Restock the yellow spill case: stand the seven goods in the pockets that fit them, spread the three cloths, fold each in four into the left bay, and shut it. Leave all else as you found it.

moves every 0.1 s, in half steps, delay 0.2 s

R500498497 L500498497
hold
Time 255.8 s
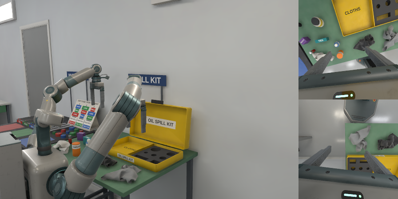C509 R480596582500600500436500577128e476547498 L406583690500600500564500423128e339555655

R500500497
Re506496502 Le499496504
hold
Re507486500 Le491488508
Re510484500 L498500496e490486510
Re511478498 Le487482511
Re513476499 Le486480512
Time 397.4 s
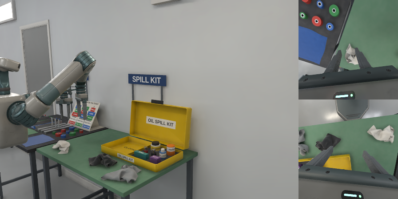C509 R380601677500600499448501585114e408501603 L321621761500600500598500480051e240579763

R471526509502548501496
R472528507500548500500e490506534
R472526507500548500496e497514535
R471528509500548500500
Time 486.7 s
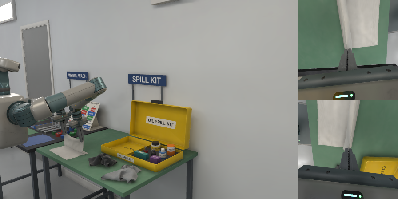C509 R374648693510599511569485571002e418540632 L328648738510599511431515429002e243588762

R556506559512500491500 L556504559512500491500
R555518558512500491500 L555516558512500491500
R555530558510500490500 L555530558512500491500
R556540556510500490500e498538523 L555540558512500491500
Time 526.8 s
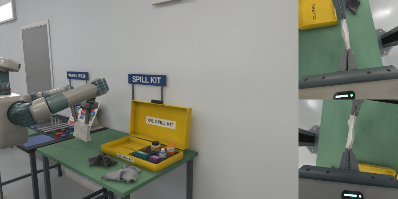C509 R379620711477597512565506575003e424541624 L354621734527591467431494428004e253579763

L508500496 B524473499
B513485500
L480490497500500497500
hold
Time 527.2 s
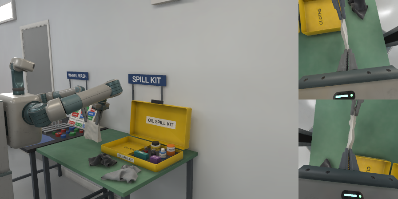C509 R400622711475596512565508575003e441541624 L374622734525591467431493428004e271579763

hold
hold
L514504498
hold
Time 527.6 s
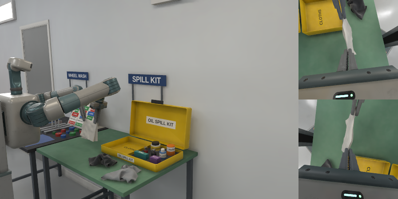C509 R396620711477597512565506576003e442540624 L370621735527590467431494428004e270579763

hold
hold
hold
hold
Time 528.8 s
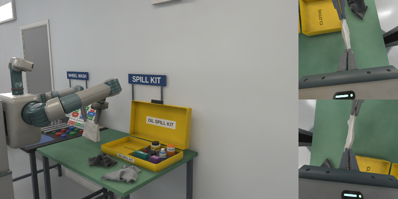C509 R397621711476596512565507575003e443541624 L372621734526591467431494428004e271579763

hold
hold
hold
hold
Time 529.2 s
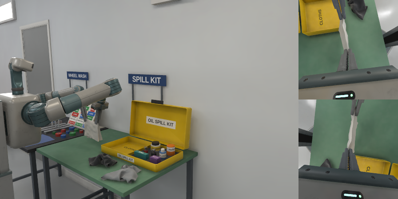C509 R398621711476596512565507575003e443541624 L372621734526591467431493428004e271579763

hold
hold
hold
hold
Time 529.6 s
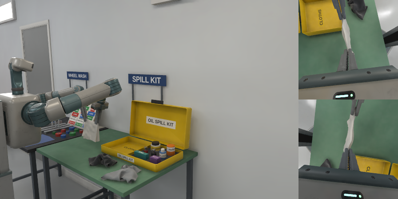C509 R398621711476596512565507575003e443541624 L372621734526591467431493428004e271579763

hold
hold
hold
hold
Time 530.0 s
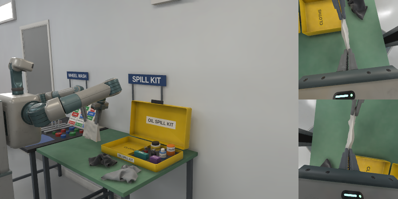C509 R398621711476596512565507575003e443541624 L372621734526591467431493428004e271579763

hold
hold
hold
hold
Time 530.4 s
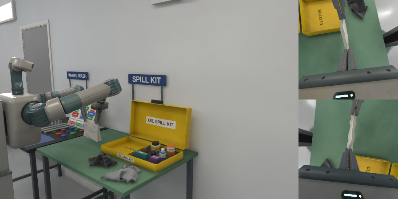C509 R398621711476596512565507575003e443541624 L372621734526591467431493428004e271579763

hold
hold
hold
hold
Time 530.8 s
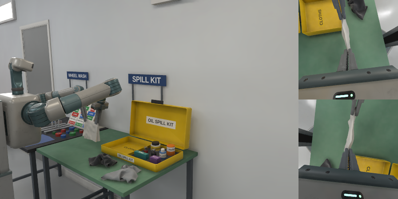C509 R398621711476596512565507575003e443541624 L372621734526591467431493428004e271579763

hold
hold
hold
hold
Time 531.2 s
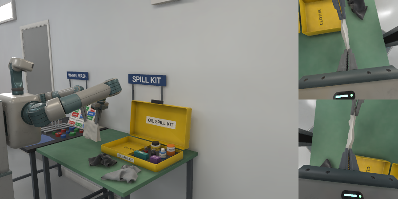C509 R398621711476596512565507575003e443541624 L372621734526591467431493428004e271579763

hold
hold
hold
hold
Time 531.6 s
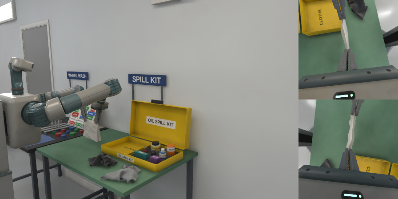C509 R398621711476596512565507575003e443541624 L372621734526591467431493428004e271579763

R508498496 L507498498
R520498497501500498500 L520498497501498498500
R541498495505502496500 L541498495505498496500
R564498495506502495500 L564496495506496495500
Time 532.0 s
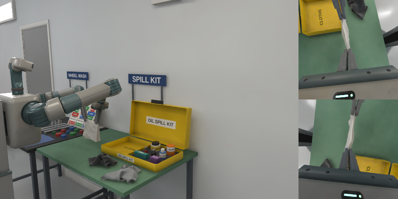C509 R398621711476596512565507575003e443541624 L372621734526591467431493428004e271579763

R588498492509504492500 L588496492508496493500
R606498491509504492500 L606496491509494492500
R616500491512504491500 L616496491512494491500
R620500492513504489500 L620496492513492489500
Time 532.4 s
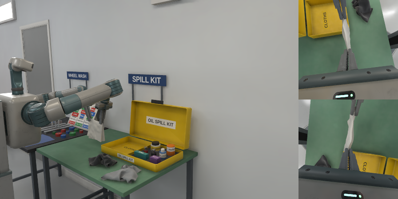C509 R409621711479597515566502575003e445542620 L383621734529591470432497427004e279579762

R620498492513504489500e520512455 L620496492513492489500e596490474
R620496492511504488500 L619496493511492488500e594492470
R619496491511504488500 L619496493511492488500e595492466
R620496492511504488500 L619496493511492488500e596492461
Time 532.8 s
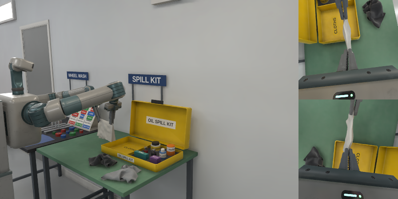C509 R429621709485596522568494573003e449544611 L403621732535591476435505424004e294578759

R620498492511506488500 L621494495514492488500
R620498492511504488500 L621494495514492488500
R620498492511504488500 L619496493513492489500
R619500493513504489500 L619496493511492488500
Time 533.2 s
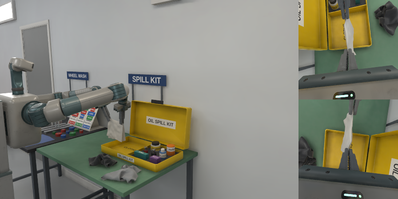C509 R449621708491595528569486571003e452546605 L423621731540590483439513422004e310576753

R613504499513506489500 L613502499511494488500
R604510504511506488500 L602508506511494488500
R586522511510504490500 L587520514510494490500
R572532521510504490500 L572532523510494490500
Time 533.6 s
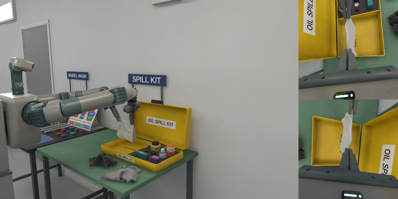C509 R468621707497594535570477568003e454550600 L442621730546588490442521421004e325575743

R557544530509502492500 L558544533509494492500
R548552536508502493500 L547554537509494492500
R535556530506502492500 L535558533508496493500e528530469
R522556521506504492500 L522558524506496495500e517526477
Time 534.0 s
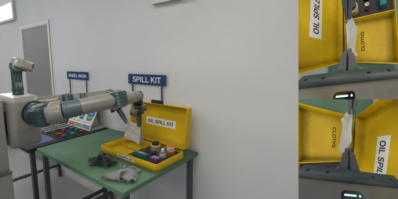C509 R481627711501592539570471566003e455555602 L455626734550587495445527421004e335577735

R498552499 L500552500506498495500e498528499
R479546477505502496500e508514479 L478548476
R464544461 L463546463502498497500
R459542455 L456544455
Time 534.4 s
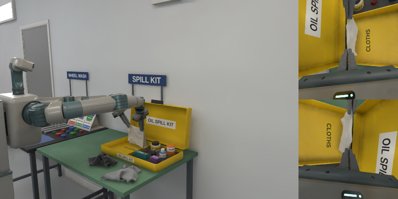C509 R484637713505591541570467564003e454561605 L459636737552585499448531421004e338581732

R456546455501500498500 L456546455
R459548455 L456548455501500498500
R458548456 L458548456
R456548455 L458550456
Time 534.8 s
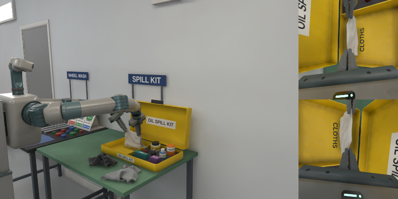C509 R478644706506590543569465563003e456561597 L452644730553585500449533420004e332586737

R456548455 L459548455
R458548456503500500500 L459548455
R459548455 L459548455
R459546455 L459546455500498500500
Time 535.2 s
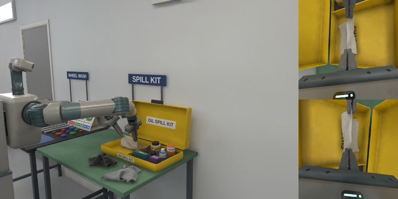C509 R472653699507590543569465563003e458563591 L446652723554584501449533421004e326592740

R461542459 L461546459
R461540462 L463540463
R466536465e502512484 L466536465
R471532469 L469532467
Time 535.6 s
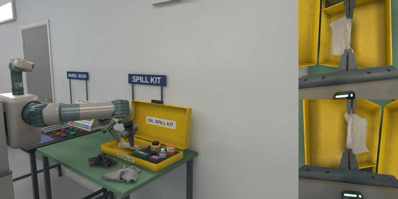C509 R466661692507589544569464562003e459566584 L440660716554584502450534420004e323598742

R471528471 L473528470
R471526471 L473528473e490518500
R476522475 L475522477e493514500
R480518480 L480518480e493512500
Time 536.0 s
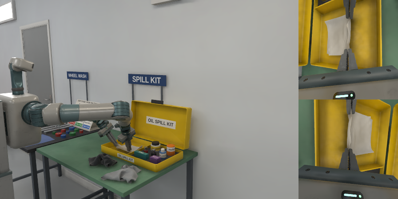C509 R461666687507590544569464562003e459568581 L435666711554584501450533420004e320602742

R487510488 L485510487e497510498
Le498506499
hold
L497500498500500500500
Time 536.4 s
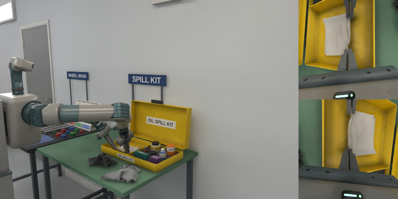C509 R458669684507589544569464562004e459570579 L432669708554584502450534420004e319604742

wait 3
L497498500
R494498501
hold
hold
